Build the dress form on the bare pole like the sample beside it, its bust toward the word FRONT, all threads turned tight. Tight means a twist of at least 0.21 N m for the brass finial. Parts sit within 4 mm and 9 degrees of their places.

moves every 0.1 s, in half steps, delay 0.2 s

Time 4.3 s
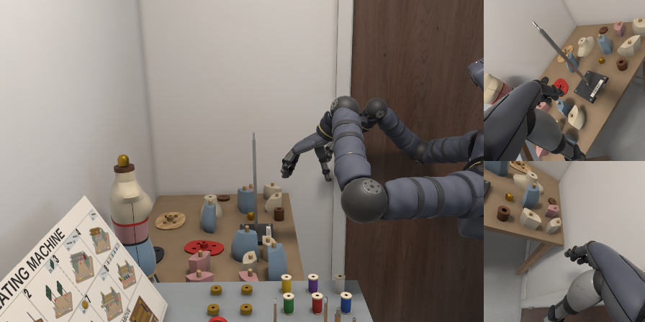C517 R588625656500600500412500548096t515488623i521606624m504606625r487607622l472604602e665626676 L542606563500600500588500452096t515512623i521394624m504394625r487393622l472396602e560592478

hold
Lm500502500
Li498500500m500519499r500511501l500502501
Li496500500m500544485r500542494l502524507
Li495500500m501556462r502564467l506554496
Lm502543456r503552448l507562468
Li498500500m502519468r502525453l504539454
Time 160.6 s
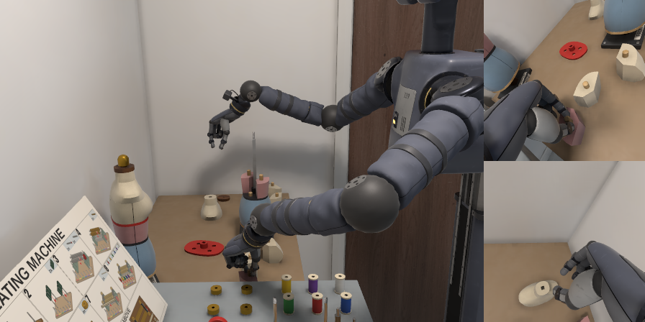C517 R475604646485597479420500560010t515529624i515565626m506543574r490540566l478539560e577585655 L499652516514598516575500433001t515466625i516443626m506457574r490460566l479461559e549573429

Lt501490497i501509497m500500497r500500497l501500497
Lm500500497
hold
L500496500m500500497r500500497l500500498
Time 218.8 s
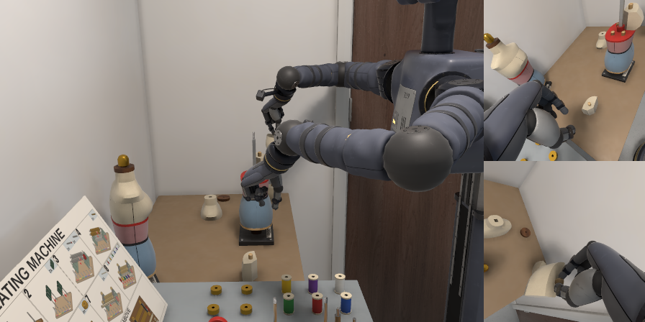C517 R525589640517598513441500580002t515534624i516556625m507545563r490543556l478542551e589548671 L511603507516597520580500441010t514471624i515435626m506456574r490460566l479461560e560549412

R500436486498462500500
R500436486498462500500
R500436488500464500500
R500438486500464500500e512482502
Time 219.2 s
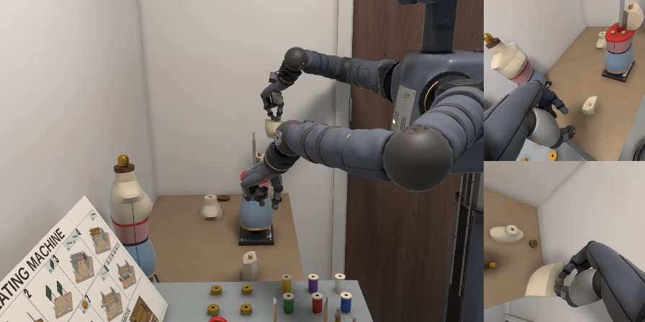C517 R525575637513598516420500560002t515534624i516556625m507545563r490543556l478542551e593545672 L511603507516597520580500441010t514471624i515434626m506456574r490460566l479461560e560549412

R499438480500462500500
R497440473500462500500
R498444467500464500500
R497450461498464500500t500508498i501493498
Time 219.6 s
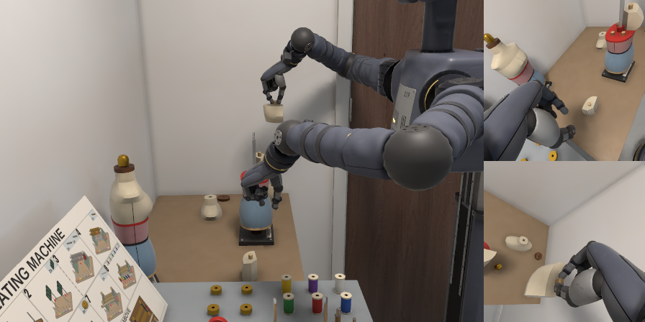C517 R524561633508598520406500535002t515534624i516556625m507545563r490543556l478542551e593541672 L511603507516597520580500441010t514471624i515434626m506456574r490460566l479461560e560549412

R494458453498462500500
R493468445500462500500
R494478441500464500500e471486490
R494490439500464500500
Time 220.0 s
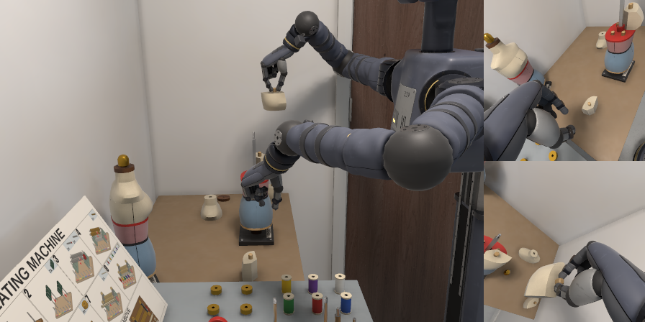C517 R523550624502598521400500507002t515534624i516557626m507545563r490543556l478542551e587539670 L511603507516597520580500441010t514471624i515434626m506456574r490460566l479461560e560549412

R494500437500464500500
R494512437498462500500
R494520441498462500500
R493528445498464500500
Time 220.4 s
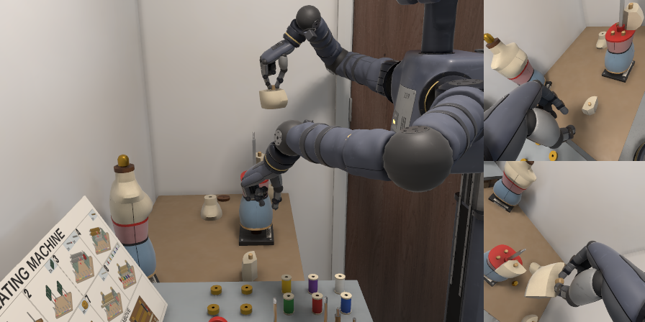C517 R522549610496598521402500479002t515534624i516557626m507545563r490543556l478542551e581538668 L511603507515597520580500441010t514471624i515434626m506456574r490460566l479461560e560549412

R495536449500464500500t501506498i501493498
R496544453500462500500t501505498i501494498m500499501
R497550459498462502500i501495498r500500501
R496554465498464502500i501494498m500499502l501499501
